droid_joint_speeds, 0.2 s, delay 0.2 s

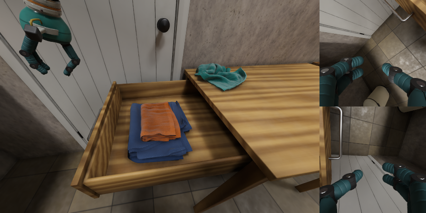R joints 79 31 -56 62 75 -72 -24, 634 -43 925, 26 30 -92, 33 87 37, 34, tips 0 -26 145, 12 25 147, -12 25 147. L joints 86 55 -86 119 51 -70 102, 490 116 917, 52 -7 -85, -85 -18 -50, 32, tips 0 25 146, 12 -24 146, -12 -24 146. Torso joints 485. Base. Head -43 40. Camera 173 -56 1051, 56 -52 -64, -68 -73 0

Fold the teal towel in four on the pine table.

[0.00, 0.00, 0.00, -0.02, 0.01, 0.00, -0.02, 0.73, 0.000, 0.000, 0.000, 0.000, 0.000, 0.000, 0.000, 0.000, 0.000, 0.00, -0.01, 0.00, -0.01, 0.01, 0.00, 0.00, 0.75, 0.000, 0.000, 0.000, 0.000, 0.000, 0.000, 0.000, 0.000, 0.000, 0.000, -0.227, -0.122, -0.22, 0.00, 0.00]
